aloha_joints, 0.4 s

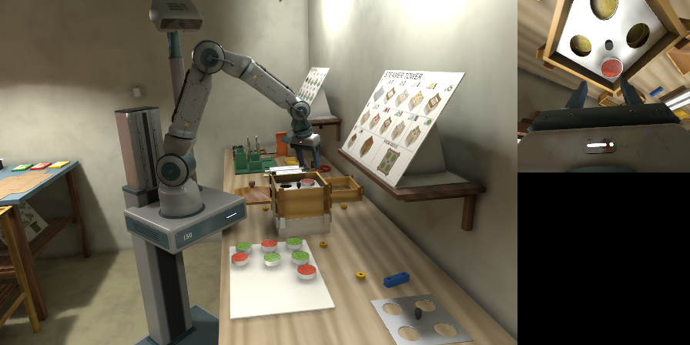R joints -35 17 19 113 5 39 -38, 336 400 236, 1 26 -97, -100 4 0, 61. Torso joints 519. Base. Camera 1078 -683 615, -65 70 -29, 74 67 -6
[-0.615, 0.299, 0.329, 1.966, 0.084, 0.680, -0.666, 0.56, 0.519, 0.000, 0.000, 0.000]

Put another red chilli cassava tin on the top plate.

[-0.477, 0.284, 0.239, 1.898, 0.138, 0.795, -0.857, 0.56, 0.519, 0.000, 0.000, 0.000]
